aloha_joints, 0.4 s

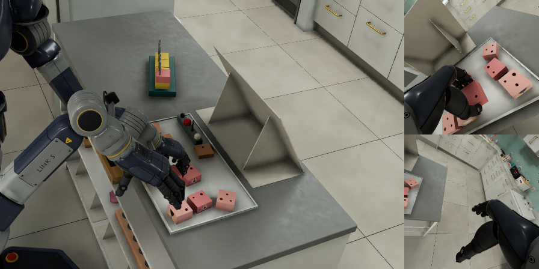R joints 71 90 -47 96 80 -98 20, 468 -365 361, 0 0 -100, 100 0 0, 96, tips 15 -12 123, 21 106 124, 4 106 125, -13 107 122, -28 104 102. L joints -17 38 -32 85 -16 -104 64, 513 -7 80, 1 0 -100, -91 -42 -1, 47, tips 15 -15 124, 21 -77 125, 4 -77 125, -13 -77 122, -27 -73 109. Torso joints 612. Base. Camera 505 -1142 1151, 6 78 -63, 100 0 9
[-0.292, 0.663, -0.553, 1.480, -0.287, -1.810, 1.121, 0.49, 0.015, -0.015, 0.124, 0.021, -0.077, 0.125, 0.004, -0.077, 0.125, -0.013, -0.077, 0.122, -0.027, -0.073, 0.109, 1.240, 1.570, -0.826, 1.684, 1.388, -1.715, 0.355, 1.00, 0.015, -0.012, 0.123, 0.021, 0.106, 0.124, 0.004, 0.106, 0.125, -0.013, 0.107, 0.122, -0.028, 0.104, 0.102, 0.612, 0.000, 0.000, 0.000]

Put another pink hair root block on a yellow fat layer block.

[-0.034, 0.514, -0.519, 1.775, -0.264, -1.799, 0.808, 0.34, 0.015, -0.030, 0.122, 0.021, -0.068, 0.124, 0.004, -0.072, 0.124, -0.012, -0.074, 0.121, -0.027, -0.073, 0.109, 1.241, 1.569, -0.826, 1.683, 1.387, -1.714, 0.353, 1.00, 0.015, -0.012, 0.123, 0.021, 0.106, 0.124, 0.004, 0.106, 0.125, -0.013, 0.107, 0.122, -0.028, 0.104, 0.102, 0.612, 0.000, 0.000, 0.000]
